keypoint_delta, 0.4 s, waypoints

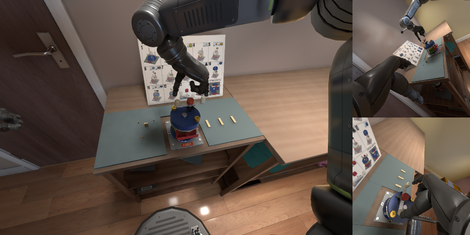R 60 266 340, 0 100 0, 100 0 4, 63, tips 15 -7 124, 16 100 125, 7 43 74, -10 40 66, -22 39 59. L -404 275 147, 40 87 31, -68 50 -53, 96, tips 15 12 123, 21 -106 124, 4 -106 125, -13 -107 122, -28 -104 102. Base. Head -13 40. Camera 461, 3 76 65, 100 -4 0

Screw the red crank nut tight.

R502500498535500481464500521t500521485i500479483m500500500r500500500l501500499 L500500500500500500500500499 E499500
